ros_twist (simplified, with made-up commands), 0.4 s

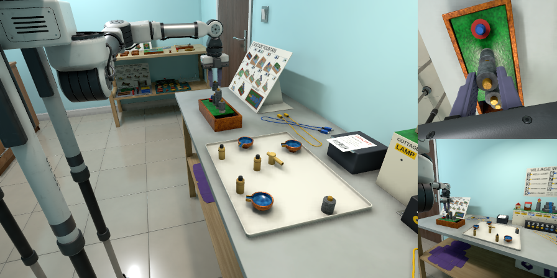R 712 309 951, 0 0 -100, 100 -8 0, 26. Base. Camera 315 -689 1262, 29 83 -48, 93 -35 -4

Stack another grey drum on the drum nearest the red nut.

twist: {linear: {x: 0.000, y: 0.001, z: -0.020}, angular: {x: 0.00, y: 0.00, z: 0.00}}
gripper: {position: 0.014}
cmd_vel: {linear: {x: 0.000, y: 0.000}, angular: {z: 0.000}}
